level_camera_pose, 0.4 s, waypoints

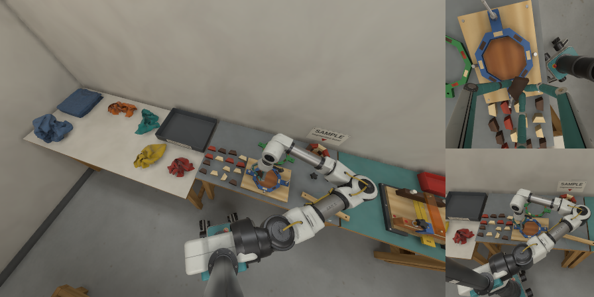R 221 902 332, -1 100 1, -86 0 -50, 24, tips 0 -26 199, 9 12 197, -9 12 196. Base. Camera 1046, 0 87 50, 100 1 0
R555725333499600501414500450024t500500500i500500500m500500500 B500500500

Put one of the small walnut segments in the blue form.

R561741331500600500410500456009t500516496i495491497m505491497
